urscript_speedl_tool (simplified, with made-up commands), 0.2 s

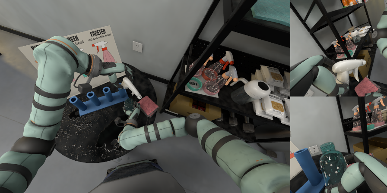R -33 571 218, -49 50 71, 83 0 56, 50, tips 13 7 105, 17 68 105, 3 71 105. L -39 345 219, 33 94 -12, -77 20 -60, 27, tips 13 -19 104, 18 -58 105, 4 -59 105. Base. Head -12 34. Camera 636, 9 90 44, 99 -10 0

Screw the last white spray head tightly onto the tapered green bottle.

right: speedl(in_tool([0.000, 0.000, 0.000, 0.00, 0.00, 0.00]), a=5)
right: rq_move(144)
right: set_thumb([0.000, 0.000, 0.000])
right: set_index([0.000, 0.000, 0.000])
right: set_middle([0.000, 0.000, 0.000])
left: speedl(in_tool([-0.003, 0.006, -0.004, 0.47, 0.49, -0.67]), a=5)
left: rq_move(217)
left: set_thumb([0.000, 0.000, 0.000])
left: set_index([0.000, 0.000, 0.000])
left: set_middle([0.000, 0.000, 0.000])
set_base([0.000, 0.000, 0.00])
set_head([0.00, 0.00])
